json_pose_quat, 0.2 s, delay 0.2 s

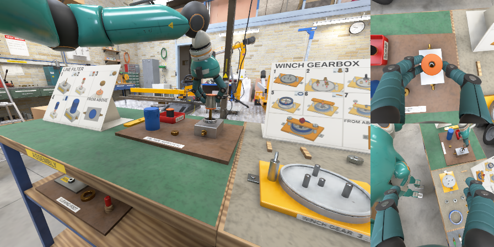R 366 -109 467, -10 62 -78, 99 17 1, 126, tips 0 -75 146, 12 74 147, -12 74 147. L 590 368 140, 52 12 -85, 22 -98 0, 32, tips 0 25 146, 12 -24 146, -12 -24 147. Base. Head 46 17. Camera 173 67 205, 66 69 -30, 72 -70 0
{"right": {"position": [0.366, -0.109, 0.467], "rotation": [0.251, -0.609, -0.721, -0.216], "gripper": 0.126, "thumb": [0.000, -0.075, 0.146], "index": [0.012, 0.074, 0.147], "middle": [-0.012, 0.074, 0.147]}, "left": {"position": [0.590, 0.368, 0.140], "rotation": [0.030, -0.955, -0.106, -0.276], "gripper": 0.032, "thumb": [0.000, 0.025, 0.146], "index": [0.012, -0.024, 0.146], "middle": [-0.012, -0.024, 0.147]}, "base": [0.000, 0.000, 0.000], "head": [0.801, 0.304]}

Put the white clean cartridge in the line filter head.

{"left": {"position": [0.591, 0.368, 0.105], "rotation": [0.030, -0.955, -0.106, -0.277], "gripper": 0.017, "thumb": [0.000, 0.016, 0.143], "index": [0.012, -0.017, 0.145], "middle": [-0.012, -0.017, 0.145]}, "head": [0.799, 0.303]}
